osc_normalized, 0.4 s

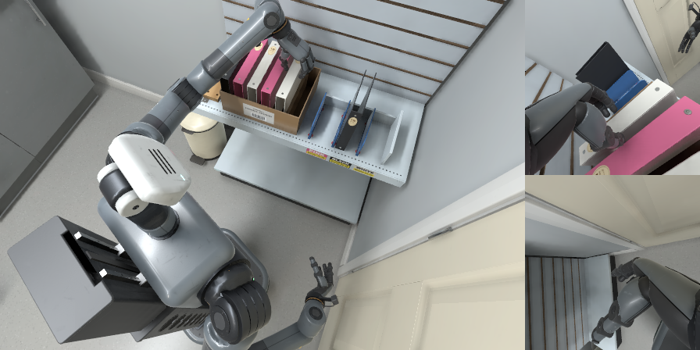R 351 -281 608, 60 78 -17, 38 -47 -80, 96, tips 17 -13 122, 29 106 123, 6 107 125, -18 107 121. L 674 220 968, 8 2 -100, -36 93 -1, 41, tips 17 -18 124, 26 -75 124, 6 -75 124, -15 -76 121. Base. Camera 89 -254 1752, 28 30 -91, 73 -68 0

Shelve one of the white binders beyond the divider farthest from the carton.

[0.000, 0.000, 0.000, 0.000, 0.000, 0.000, -1.00, 0.000, 0.000, 0.000, 0.000, 0.000, 0.000, 0.000, 0.000, 0.000, 0.000, 0.000, 0.000, 0.005, -0.007, -0.082, 0.000, 0.000, 0.000, 0.15, 0.000, -0.012, 0.003, 0.000, 0.000, 0.000, 0.000, 0.000, 0.000, 0.000, 0.000, 0.000, 0.000, 0.000, 0.000]
